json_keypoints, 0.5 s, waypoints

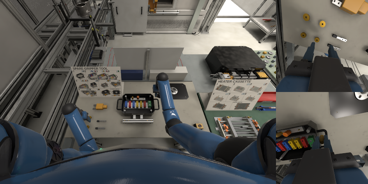R 547 -164 139, 0 -1 -100, 0 -100 1, 16. L 337 399 112, 0 0 -100, 17 -98 0, 48. Base. Head 0 58. Camera 99 0 906, 53 0 -85, 0 -100 0
{"right": {"points": [547.5, -163.4, 259.4, 546.9, -146.0, 139.2, 546.9, -182.4, 139.5]}, "left": {"points": [337.1, 398.5, 232.0, 342.7, 365.3, 111.9, 330.9, 432.3, 112.1]}, "base": [0.0, 0.0, 0.000], "head": [-0.002, 1.012]}

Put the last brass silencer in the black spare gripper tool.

{"right": {"points": [565.3, -60.3, 230.8, 564.9, -46.8, 110.8, 564.9, -74.0, 110.8]}, "left": {"points": [337.1, 398.7, 231.9, 342.7, 365.5, 111.9, 330.9, 432.4, 112.0]}, "base": [-0.1, 0.1, 0.000], "head": [0.000, 1.013]}
